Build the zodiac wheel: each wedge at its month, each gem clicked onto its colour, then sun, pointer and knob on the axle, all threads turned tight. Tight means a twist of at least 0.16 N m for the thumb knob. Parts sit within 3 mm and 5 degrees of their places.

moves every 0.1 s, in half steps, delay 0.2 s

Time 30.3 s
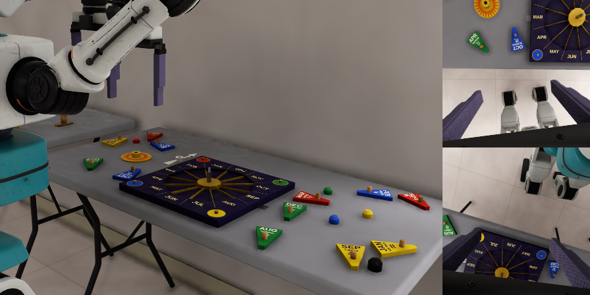C517 R450564547500600500413500549128e479498477 L413561610500600500587500451128e339509616

hold
E510499
E533497
E558495
E571494
E561495
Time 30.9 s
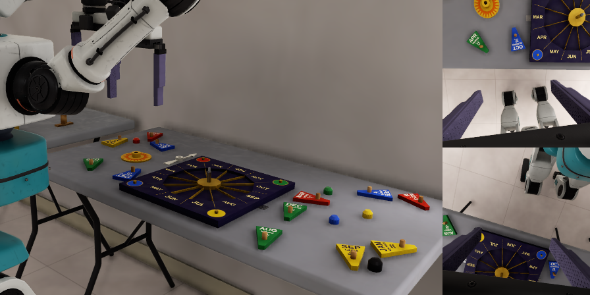C517 R450564547500600500413500549128e479498477 L413561610500600500587500451128e339509616

hold
hold
hold
hold
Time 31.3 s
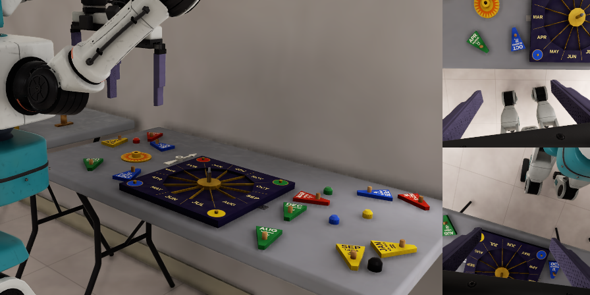C517 R450564547500600500413500549128e479498477 L413561610500600500587500451128e339509616

hold
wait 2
B500500498
B500500490
B501500479
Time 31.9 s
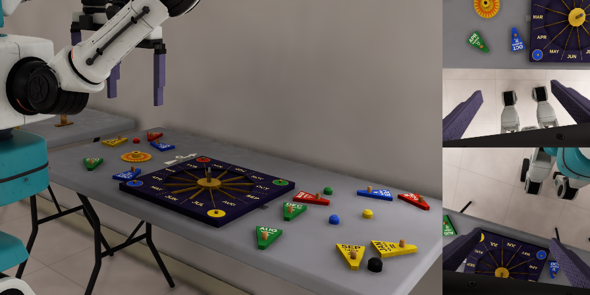C517 R450564546500600500413500549128e479498477 L413561610500600500587500451128e340509616

L502500499 B502500467
R502500499 B503500456
L502500499 B503500447
R500500497 B503500439
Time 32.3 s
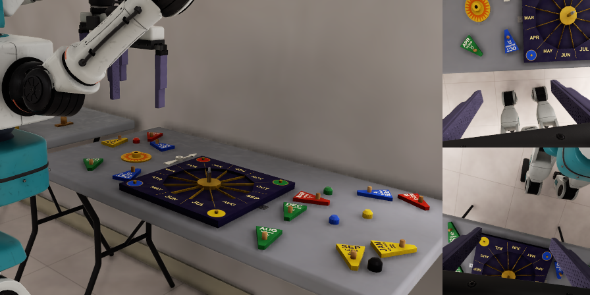C517 R453564539500600500418500557128e476498467 L422561606500600500582500443128e350509618

B503500432
L502500499 B503500426
B504499423
B504499422
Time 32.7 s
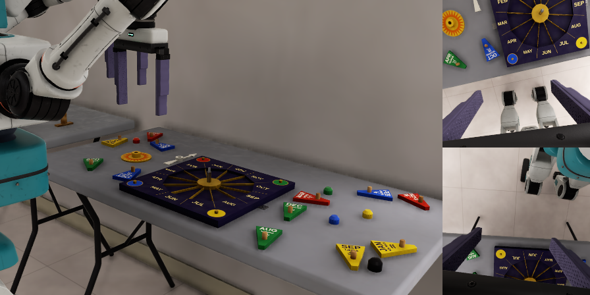C517 R457564521500600500431500573128e465498446 L441561593500600500569500427128e372509619

B504500423
B504500425
B504500429
B503500435
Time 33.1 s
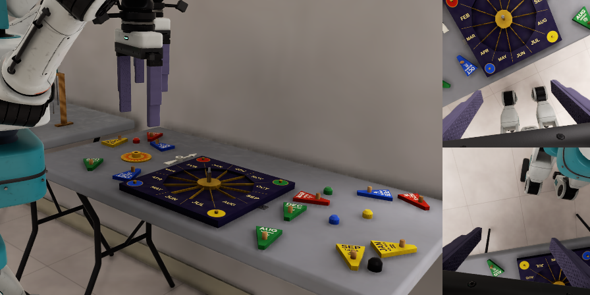C517 R458564500500600500450500587128e448498426 L459561574500600500550500413128e399509616

B503500443
B502500452
L499500502 B502500462
B501500473
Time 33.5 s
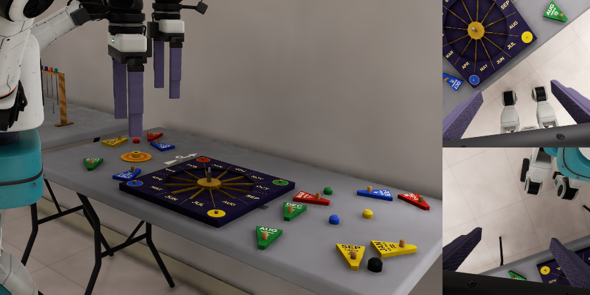C517 R455564485500600500466500594128e432498413 L469561557500600500534500406128e417509609

R501500503 L499500502 B501500484
L499500502 B502500495
L499500502 B510500500
B523500501
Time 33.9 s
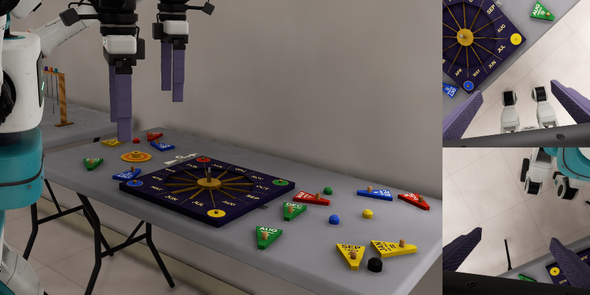C517 R454564480500600500472500596128e427498410 L471561552500600500528500404128e423509606

B537500500
B548500500
B555500500
B560500500
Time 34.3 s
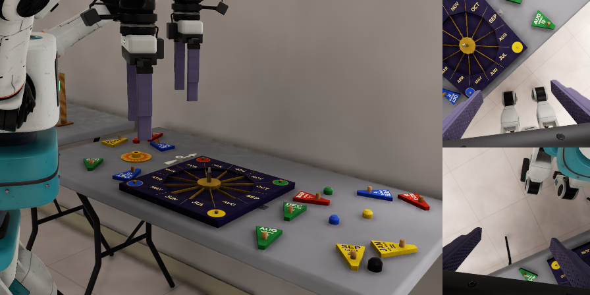C517 R468564485500600500471500596128e441498414 L485560556500600500529500404128e436509611

B562500500
B561500500
B557500500
B549500500
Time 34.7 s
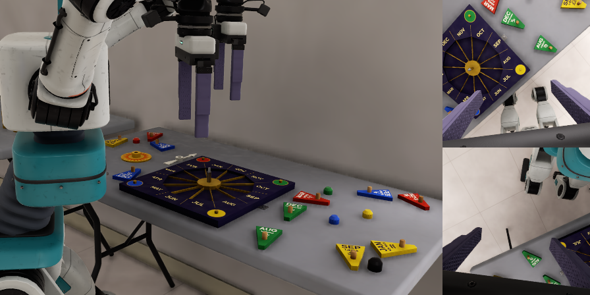C517 R494564492500600500471500596128e467498422 L511561564500600500529500404128e462509618

B539500500
B527500500
B513500500
B504500503
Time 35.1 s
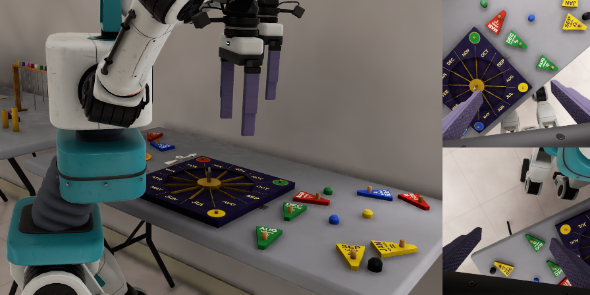C517 R511564497500600500471500596128e484498427 L528561569500600500529500404128e479509624

B502500513
B505500527
L503502505 B508500540
R501500503 B511500551
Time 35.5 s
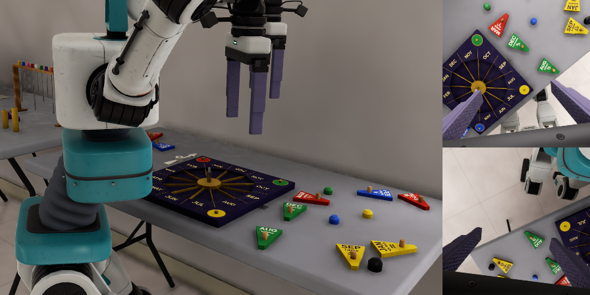C517 R514564501500600500468500595128e490498430 L528560573500600500532500405128e477509626

R499500502 B513500561
R501500503 B515501568
B516501573
L499500502 B516501575
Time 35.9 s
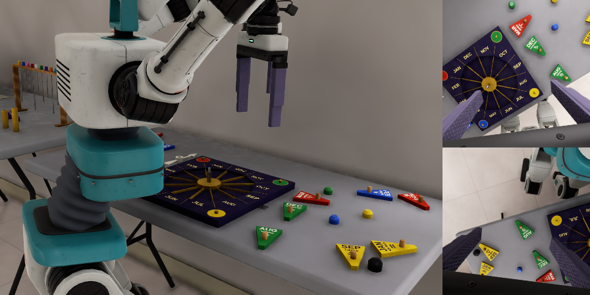C517 R523564519500600500451500587128e512498445 L524561593500600500549500413128e464509636

B516501574
B515501571
B514501566
B513501559
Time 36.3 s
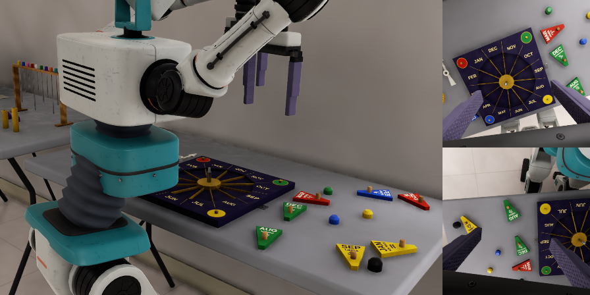C517 R530564545500600500433500574128e535498470 L514561617500600500567500426128e446509645

B511501549
B508500537
B505500525
R500500497 L502500496 B502500511
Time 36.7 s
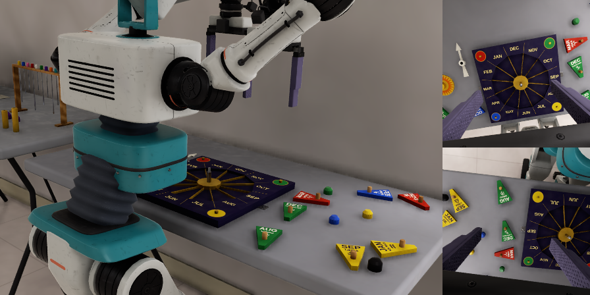C517 R531564563500600500423500563128e548498489 L505561631500600500577500437128e433510649

R500500497 L503500498
hold
hold
hold
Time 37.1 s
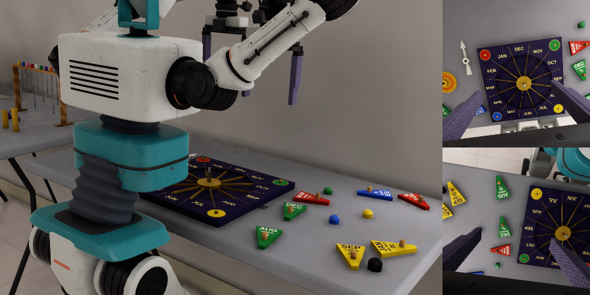C517 R531564564500600500421500562128e549498491 L504561632500600500579500438128e432510649

hold
R502500499
R507498499502502499500
R517496499503506500500
R527496499506510501500e501512479
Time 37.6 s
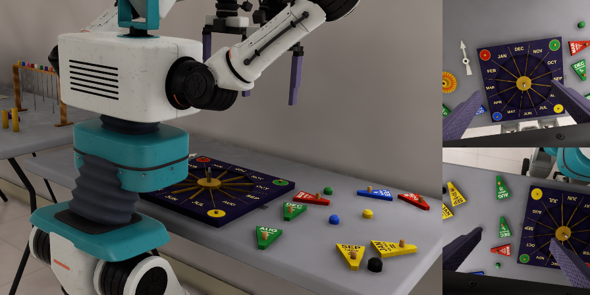C517 R532564564501600500422500562128e549498491 L504561633500600500579500438128e432510649

R536496497508512501500e498514471
R545494493510514500500e500520464
R553494489511516501500e500526462
R559496487512518503500e502534458
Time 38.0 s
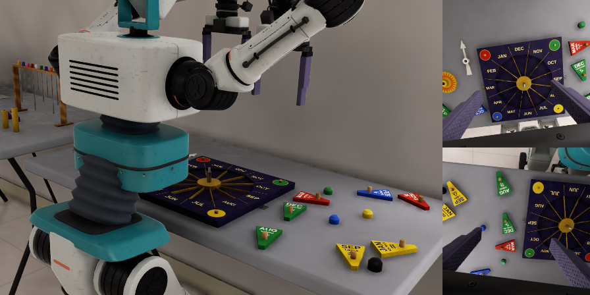C517 R539563563500600506427496569128e550502485 L503561633500600500579500438128e432509649

R564500485512520503500e504540456
R569506481512520503500e505546458
R570514478514520504500e505554458
R568522477513520507500e507562461
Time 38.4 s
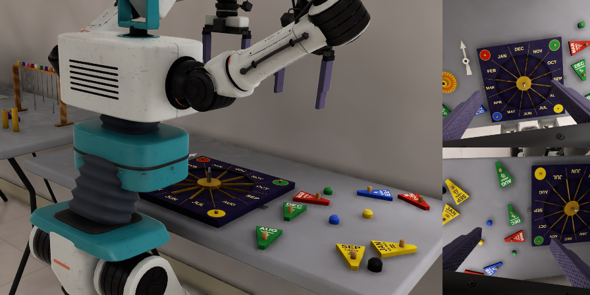C517 R553563560498599516438486578128e551511475 L503561633500600500579500438128e432509649

R565532479512520509500e511568469
R560542483510518510500e513570477
R554552488509514511500e515576483
R548562496506510511500e520578497
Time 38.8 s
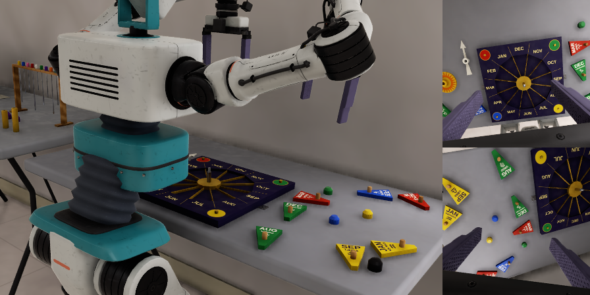C517 R567569556494596526452474584128e553526468 L503561633500600500579500438128e432510649

R538570506506506511500e523576510
R528574516503502510500e525574516
R519576528500496510500e525576529
R510578538499492508500e531570542
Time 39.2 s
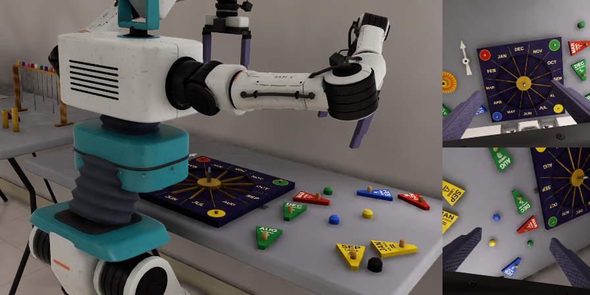C517 R575582556488594531458466584128e556539468 L504561633500600500579500438128e432510649

R501576547497490505500e528560549
R495568552494488502500e529548559
R490562556492484499500e527542563
R489558557490482497500e525530567
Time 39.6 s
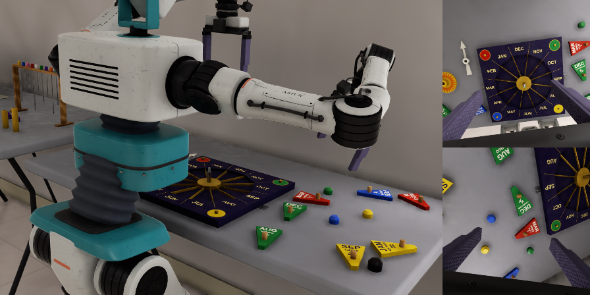C517 R576600566480594528454466582128e564557480 L503561633500600500579500438128e432510649

R486550557489480493500e523520571
R488542556490480490500e520510571
R490534551490480487500e516502566
R493528546489480486500e513498561
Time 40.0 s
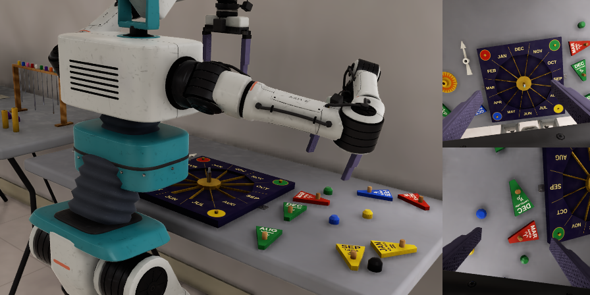C517 R574611579480596517441474576128e569562496 L504561633500600500579500438128e432509649

R495522539490482485500e510492558
R499516534490484485500e508488552
R501510530490486485500e506488549
R504506525492488486500e504484540
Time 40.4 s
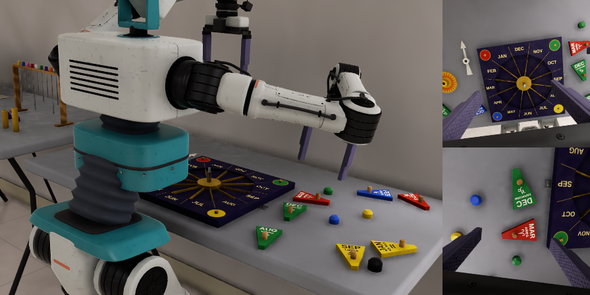C517 R573616588489599507428487569128e572560509 L503561633500600500579500438128e432510649

R506504521494490487500e502486532
R505502516497492490500e501488524
R503502510497494492500
R502500506
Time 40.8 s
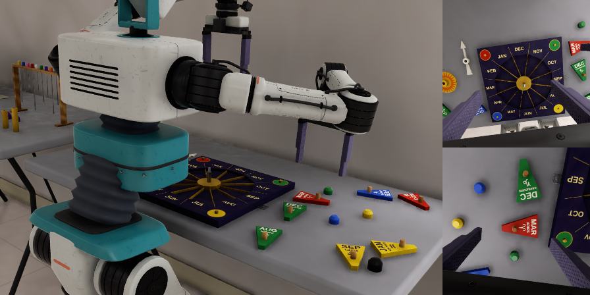C517 R574617592498600501422498563128e572558517 L503561633500600500579500438128e432509649

hold
R500500500500500500500
hold
hold
R500506500 L494504499500502500500
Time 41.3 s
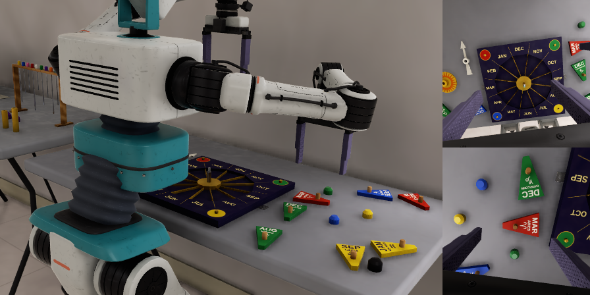C517 R574617593500600500421500562128e572557519 L504561633500600500579500438128e432510649

R500514500 L486512501498506501500
R500532500 L468530502497512502500
R500552500500500500460 L448550502495516504460
R498562501500500500460 L434564504495518504460
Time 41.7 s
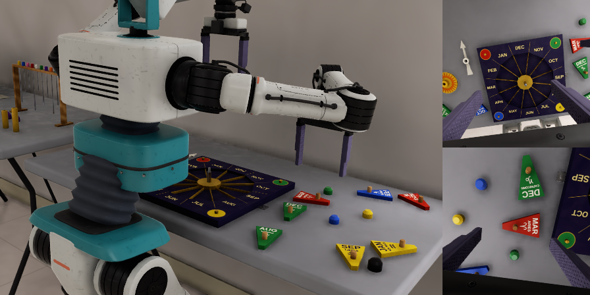C517 R574621593500600500421500562128e572559518 L500564633499600499576500435128e429511651

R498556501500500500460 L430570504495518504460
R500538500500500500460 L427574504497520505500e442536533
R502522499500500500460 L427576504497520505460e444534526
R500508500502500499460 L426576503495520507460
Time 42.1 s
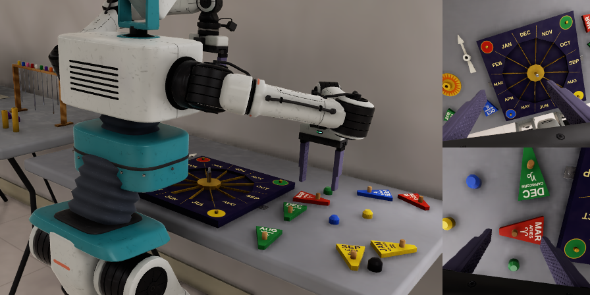C517 R574632593500600500421500562088e572563519 L485579634496600497566500425092e417519660

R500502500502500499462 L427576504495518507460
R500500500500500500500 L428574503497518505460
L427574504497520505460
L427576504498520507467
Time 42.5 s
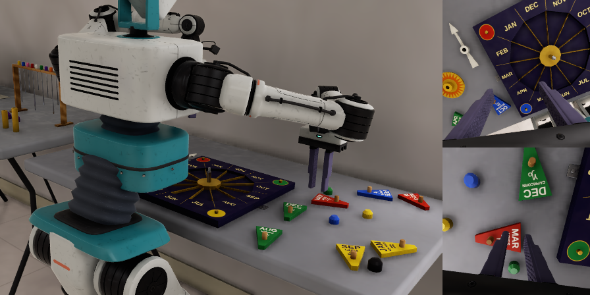C517 R574633593500600500422500562029e571563518 L469595634492600494554500416062e404528664

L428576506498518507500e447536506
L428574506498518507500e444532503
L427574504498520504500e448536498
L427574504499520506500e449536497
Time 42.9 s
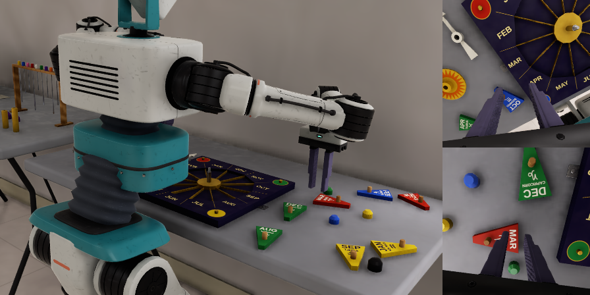C517 R574633593500600500421500562029e571563518 L455610635487599494543500410040e395535666

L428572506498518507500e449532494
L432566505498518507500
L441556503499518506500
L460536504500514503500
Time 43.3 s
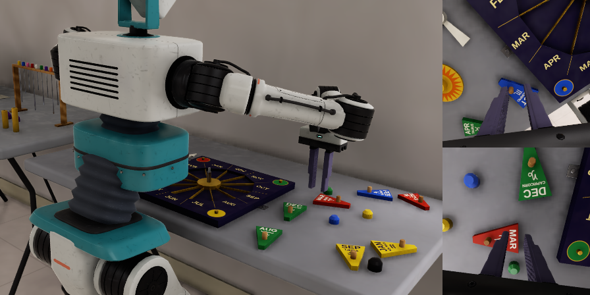C517 R574634593500600500421500562029e571563518 L438628636482598494528500404029e381544665

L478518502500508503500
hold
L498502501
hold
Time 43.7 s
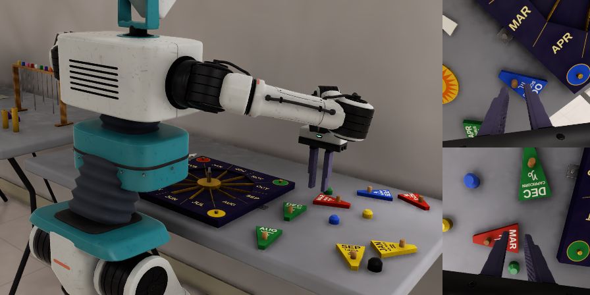C517 R574633593500600500421500562029e571563518 L432633637480598496521500402029e377547664

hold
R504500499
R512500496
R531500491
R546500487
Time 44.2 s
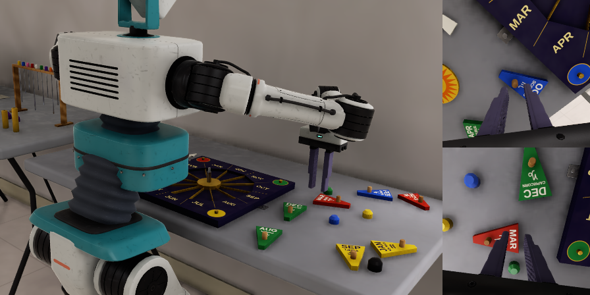C517 R575633593500600500421500562029e571563518 L432633637479598496521500402029e377547664

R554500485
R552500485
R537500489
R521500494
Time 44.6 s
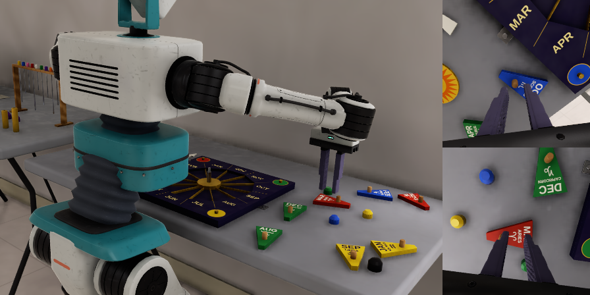C517 R585633590500600500421500562029e572562516 L432633637479598496521500402029e377547664

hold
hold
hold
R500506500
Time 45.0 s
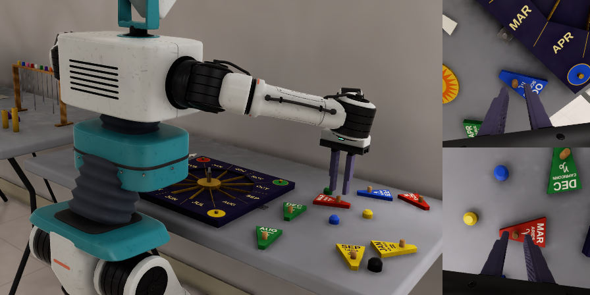C517 R588634589500600500421500562029e572562516 L432633637479598496521500402029e377547664

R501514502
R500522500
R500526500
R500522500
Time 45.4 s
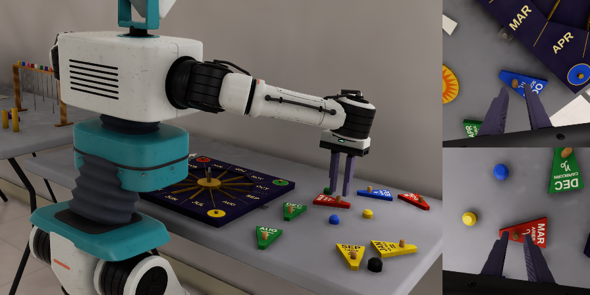C517 R588636589500600500421500562029e572563516 L432633637479598496521500402029e377547664

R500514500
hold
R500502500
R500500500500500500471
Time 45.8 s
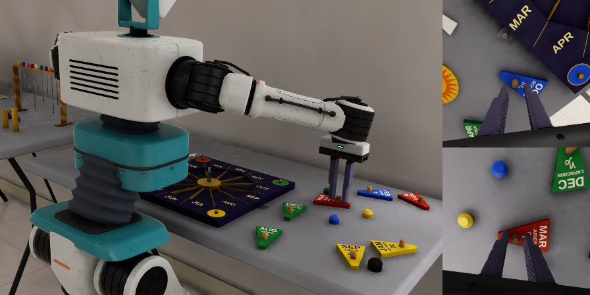C517 R589639589500600500421500562029e571564517 L432633637479598496521500402029e377547664

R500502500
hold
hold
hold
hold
